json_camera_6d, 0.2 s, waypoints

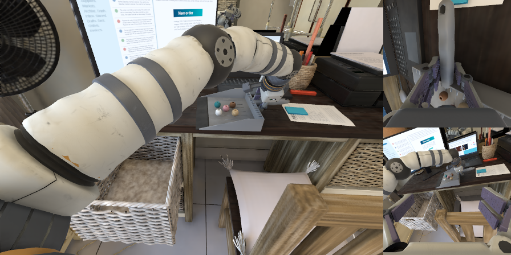R 242 22 129, -19 -31 93, 95 19 26, 120. L 258 -91 631, 12 28 95, 1 96 -28, 29. Camera 336, 0 -81 -59
{"right": {"position": [0.242, 0.022, 0.129], "rotation": [0.254, -0.931, -0.261, 0.948, 0.185, 0.260], "gripper": 0.120}, "left": {"position": [0.258, -0.091, 0.631], "rotation": [0.993, -0.041, -0.112, 0.008, 0.960, -0.281], "gripper": 0.029}}

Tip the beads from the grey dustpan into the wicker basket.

{"right": {"position": [0.242, 0.022, 0.129], "rotation": [0.254, -0.931, -0.261, 0.948, 0.185, 0.260], "gripper": 0.120}, "left": {"position": [0.258, -0.092, 0.630], "rotation": [0.993, -0.039, -0.112, 0.006, 0.960, -0.280], "gripper": 0.000}}
